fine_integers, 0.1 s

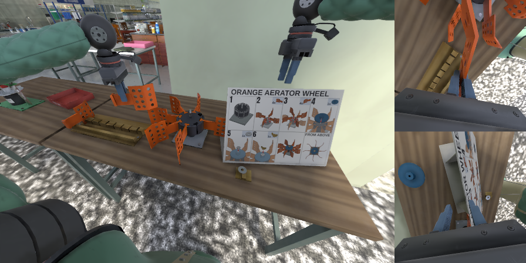R 709 -146 298, -14 -4 -99, -96 -25 15, 40. L 525 445 226, 0 1 -100, -93 -38 0, 7. Base. Camera 140 27 476, 72 21 -66, 28 -96 0
70936,-14640,29826,23855,-18496,-1374,3983,52526,44514,22615,-26012,17458,119,705,0,0,0

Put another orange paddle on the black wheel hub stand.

70920,-14662,29831,23861,-18502,-1383,3983,52980,38865,22747,-24091,20121,6,0,9,-10,0
